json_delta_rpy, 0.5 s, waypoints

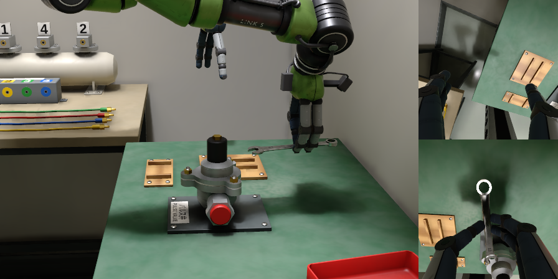R 599 -46 120, -3 -1 -100, 16 -99 1, 7, tips 0 -14 144, 12 11 146, -12 10 146. L 459 325 192, 0 -1 -100, 26 -97 1, 126, tips 0 75 145, 12 -73 147, -12 -74 147. Base. Camera 366 -1021 457, 6 95 -32, 100 -6 0

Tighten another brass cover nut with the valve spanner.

{"right": {"position": {"x": -39.4, "y": 69.0, "z": -20.0}, "rotation": {"roll": 0.7, "pitch": -1.7, "yaw": 25.2}, "grip": 0.00, "thumb": {"thumb_x": 0.0, "thumb_y": 23.3, "thumb_z": -11.2}, "index": {"index_x": 0.0, "index_y": -15.6, "index_z": -6.8}, "middle": {"middle_x": 0.0, "middle_y": -17.9, "middle_z": -8.8}}, "left": {"position": {"x": 0.0, "y": 0.3, "z": 0.0}, "thumb": {"thumb_x": 0.0, "thumb_y": -0.1, "thumb_z": 0.0}, "index": {"index_x": 0.0, "index_y": -0.3, "index_z": -0.1}, "middle": {"middle_x": 0.0, "middle_y": 0.2, "middle_z": 0.2}}, "base": {"forward": 0.1, "left": 0.0, "turn_left": 0.0}}
